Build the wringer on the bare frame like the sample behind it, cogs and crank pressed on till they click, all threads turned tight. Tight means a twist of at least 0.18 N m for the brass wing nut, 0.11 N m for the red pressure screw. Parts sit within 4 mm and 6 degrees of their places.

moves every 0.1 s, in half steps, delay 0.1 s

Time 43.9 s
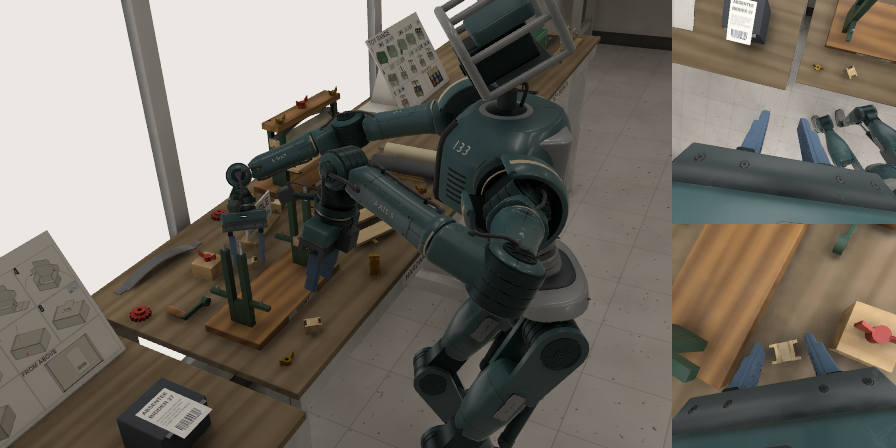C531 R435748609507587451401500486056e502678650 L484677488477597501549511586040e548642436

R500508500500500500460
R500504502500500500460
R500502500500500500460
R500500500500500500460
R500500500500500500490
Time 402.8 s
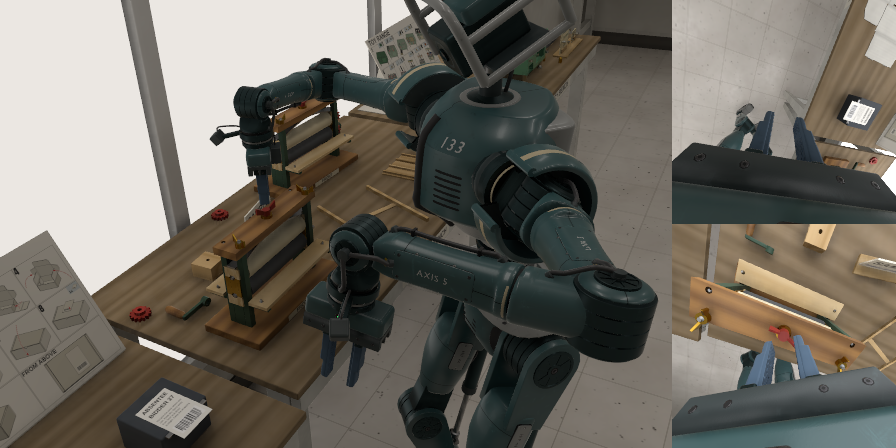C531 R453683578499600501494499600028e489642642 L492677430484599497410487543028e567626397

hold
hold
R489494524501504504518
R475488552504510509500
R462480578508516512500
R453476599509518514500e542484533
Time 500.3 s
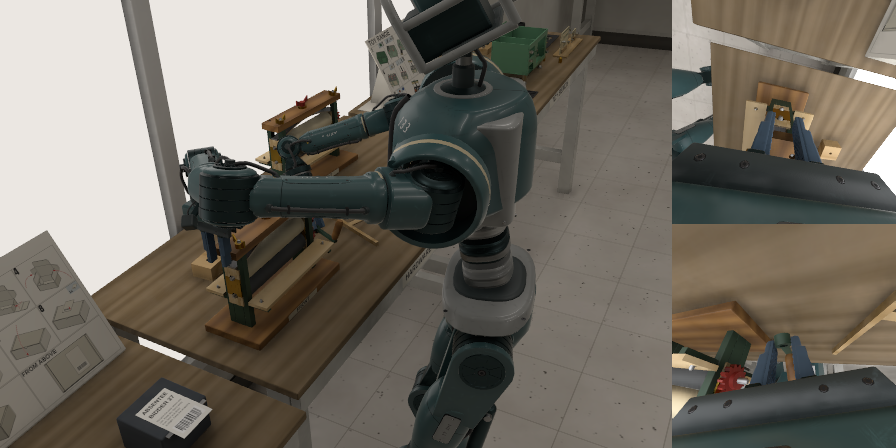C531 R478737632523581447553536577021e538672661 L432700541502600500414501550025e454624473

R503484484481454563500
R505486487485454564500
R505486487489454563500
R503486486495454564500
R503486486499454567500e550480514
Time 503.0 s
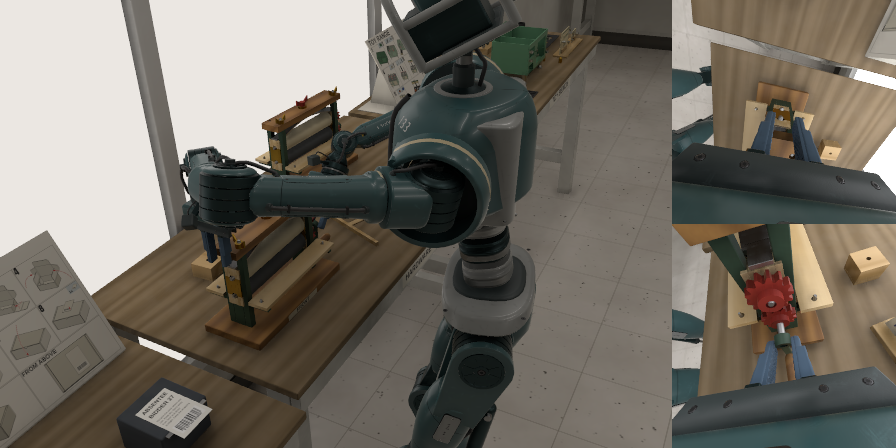C531 R476726617463572441414498551021e566666668 L432700541502600500414501550025e454624473

R493500484
R492500488
R495500493
R499500496
hold
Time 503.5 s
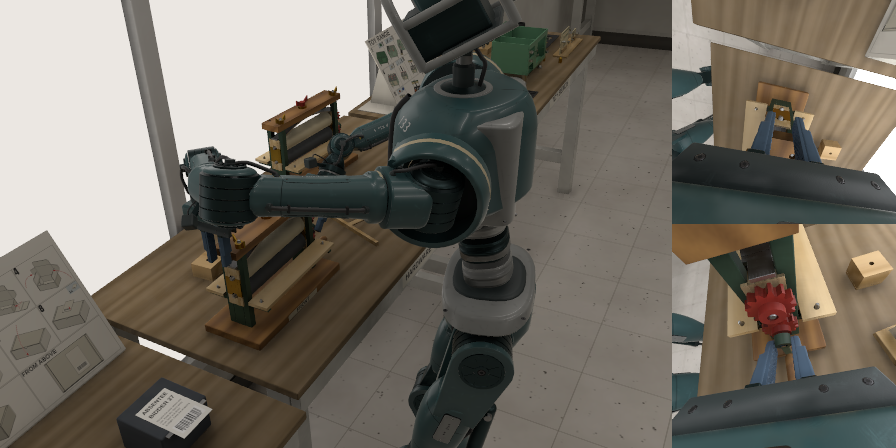C531 R475726614463572441414498551021e565668668 L432700541502600500414501550025e454624473

hold
R497500495 L502500502
R494500489 L505500507
R491500486 L505500507
R489500482 L503500507
R488500477 L503500505
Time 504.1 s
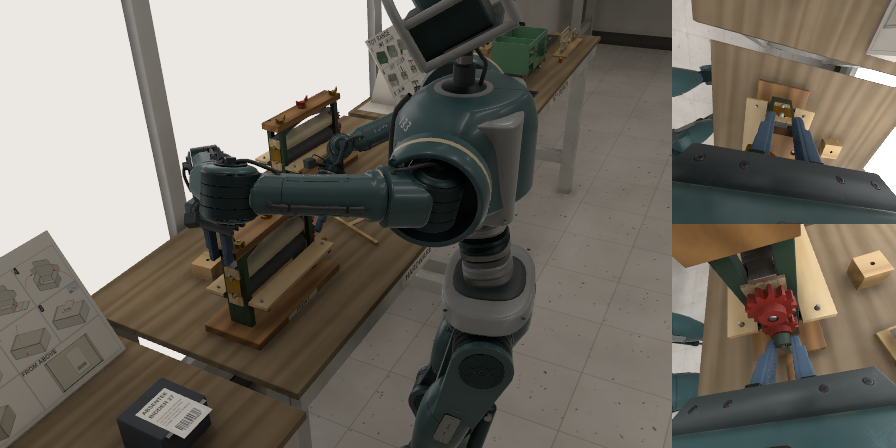C531 R475726614463572442414498551021e564668667 L433699543501600500414501550025e454624474

R487500475 L505502507
R487500475
hold
hold
hold
R487500475 L506502509
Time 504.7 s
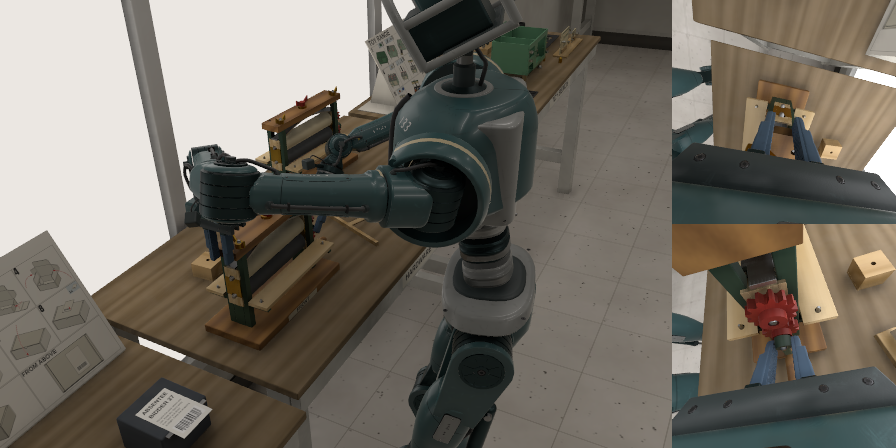C531 R474726613464573442414498552021e563669667 L433699543501600499414501550025e454624474

R485500472 L506502511
R483498472 L507502514
R482498468 L511502517
R481498465 L512502519
L512502521
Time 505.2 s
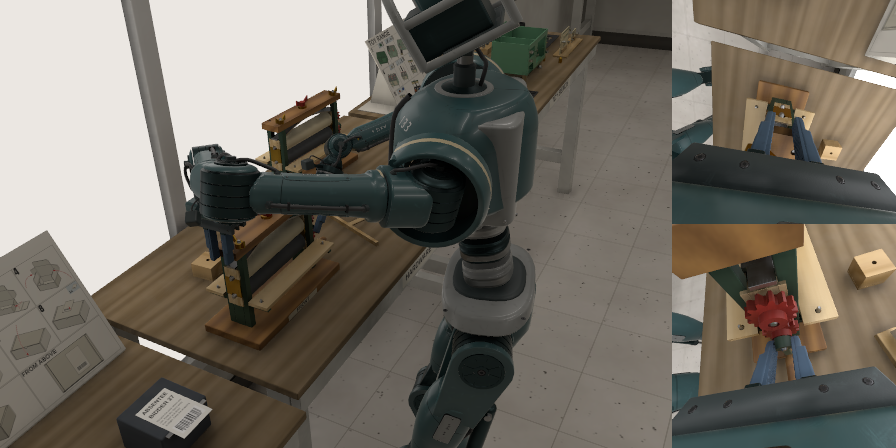C531 R474726613464574443414498552021e563669667 L433699543501600498413501550025e454623475

R481498463 L514502523
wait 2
R484498470 L511502518
R487498475 L507502514
R489498482 L505502507
R494498489 L502502502
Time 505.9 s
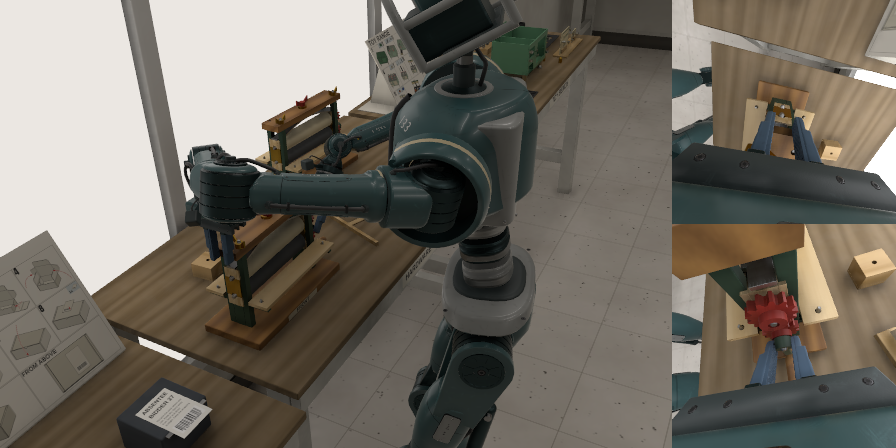C531 R474726613464574443414498551021e563669667 L433699543501600499414501550025e454624474

R497498493 L498502498e500496498
R500500500 L495502493
R505500507 L492500488
R508500512 L492500488
L497500493
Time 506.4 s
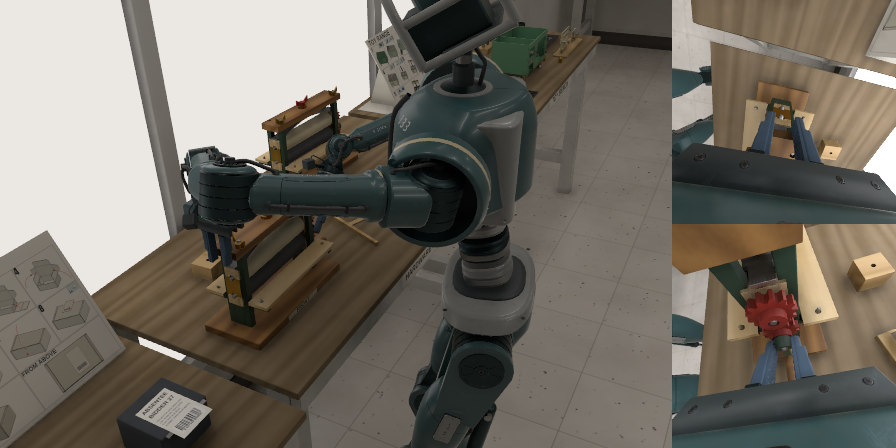C531 R474726613463572441414498551021e564668667 L432700541502600500414501550025e454623472

hold
L500498500
hold
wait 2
L502500502
hold
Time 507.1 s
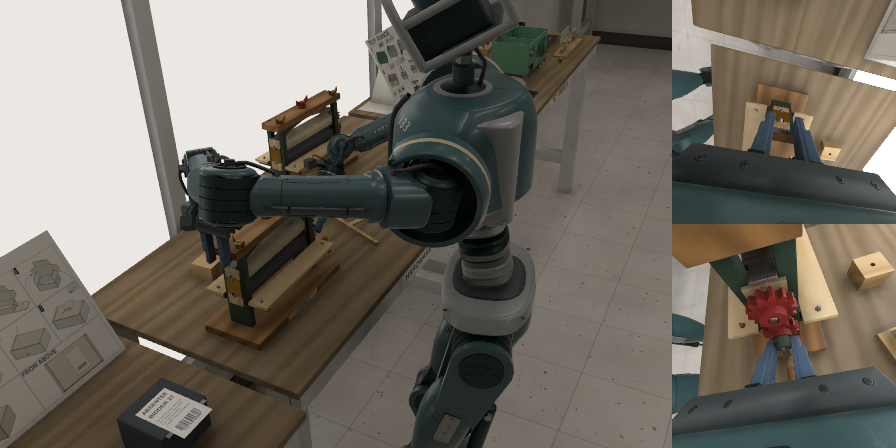C531 R475726614463572441414498551021e564668667 L432700540502600500414501550025e455623472

hold
hold
R498498500 L496476491500500500540
R495498493 L494450478500500500540
R493498493 L504430462500500500540
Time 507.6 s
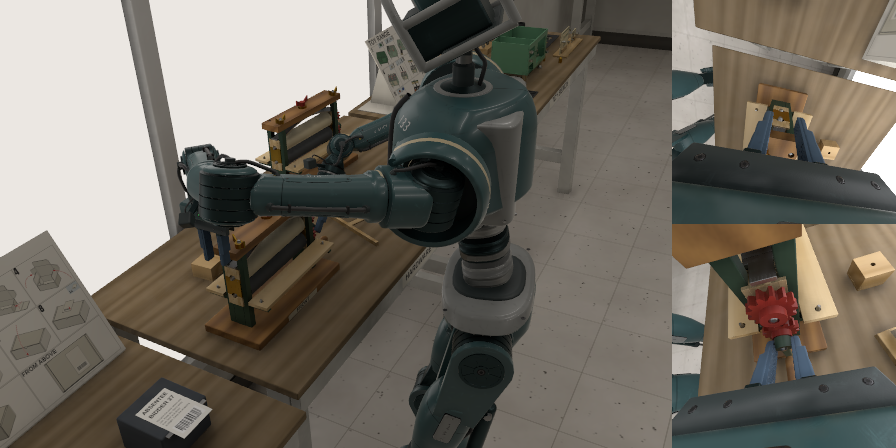C531 R475726613463572441414498551021e564668667 L431694538502600500414501550040e455621470

R495500493500500500513 L516424450500500500535e525460448
L520430453
R500498498 L518446463
R509494516 L511466476
R519486535 L504484489
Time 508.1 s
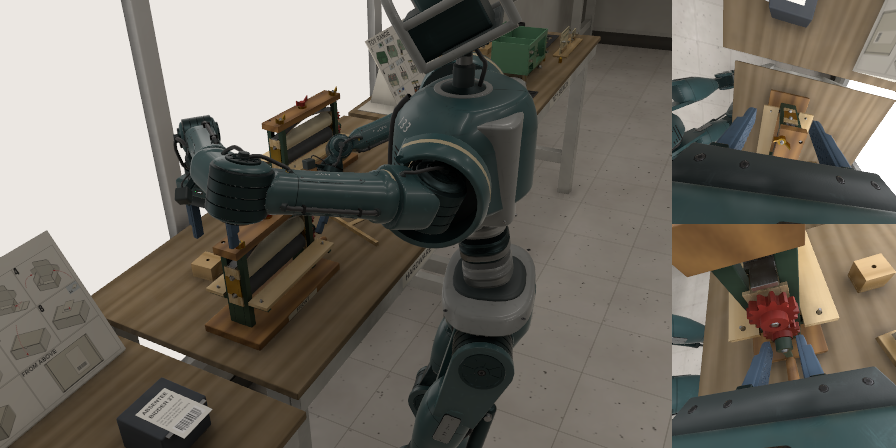C531 R475726614463572441414498551034e565668668 L435678528501600501414501550075e461614458

R527476546
R530468553 L500498500
R526472544
R518476530
R516466524
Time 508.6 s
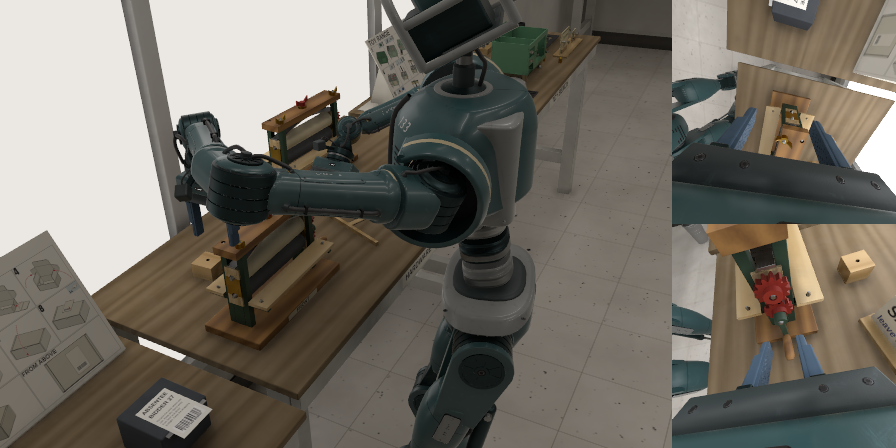C531 R482719625463572441414498551034e572656671 L435677527502600501414501550075e461614458

R518450520500500500540
R533434511500500500540
R545422501500502500538
R546428497
R536444495
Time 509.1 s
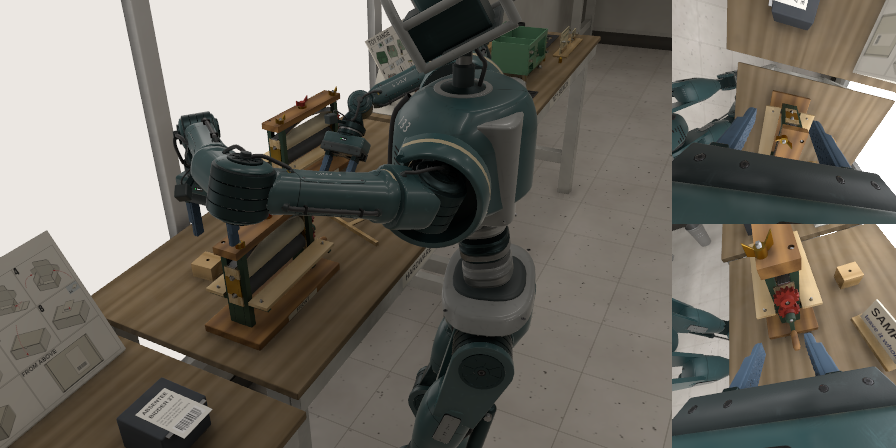C531 R491701628463572442415498552064e580634672 L435677527502600501414501550075e461614458

R521466498
R510484500
R504494499
hold
hold
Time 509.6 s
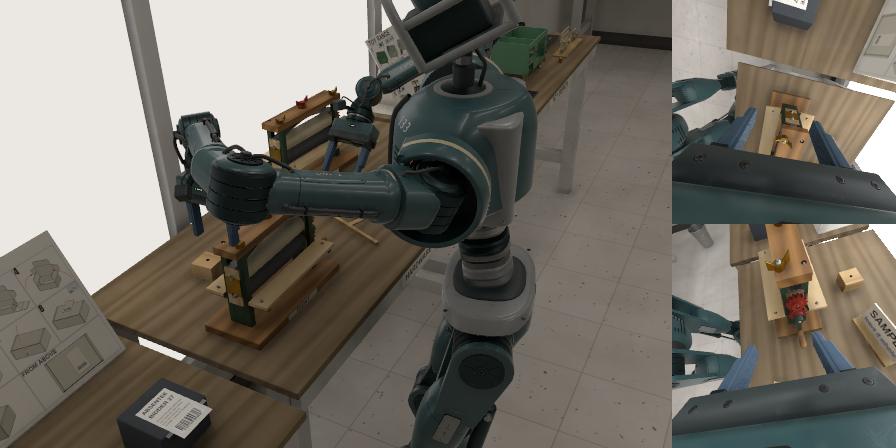C531 R494696627463572441414498552075e582626670 L435677527502600500414501550075e461614458

hold
hold
hold
hold
hold
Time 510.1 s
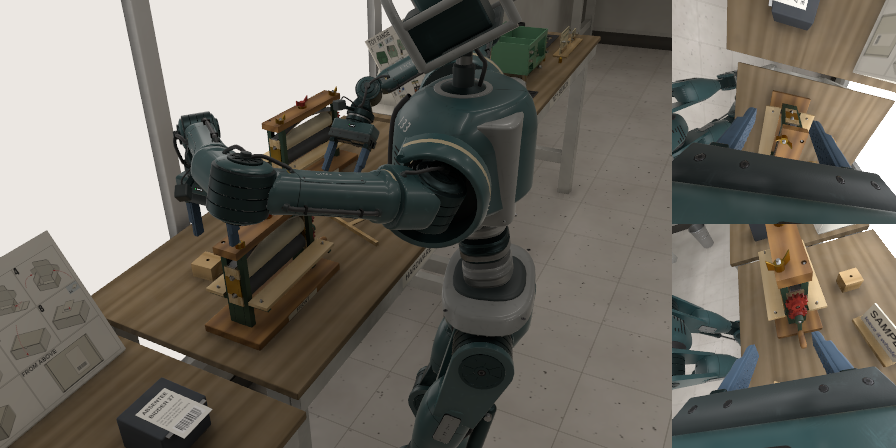C531 R494696627463572441414498552075e582626670 L435677527502600501414501550075e461614458

hold
hold
hold
hold
hold
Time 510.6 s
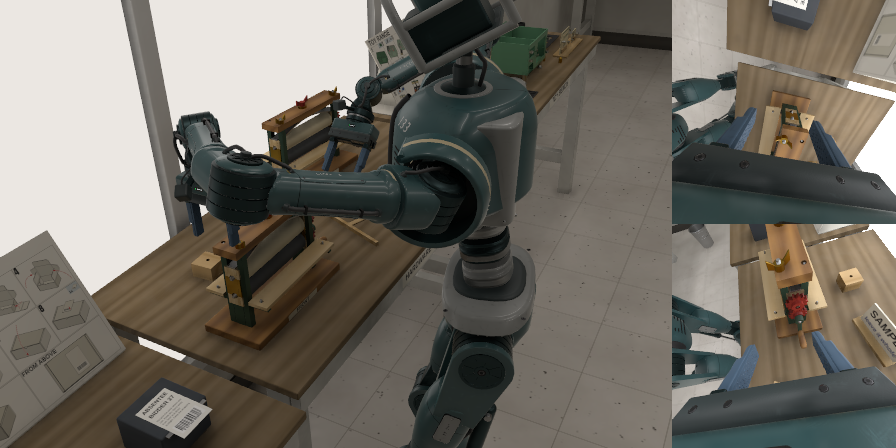C531 R494696627463572441414498552075e582626670 L435677527502600501414501550075e461614458

done
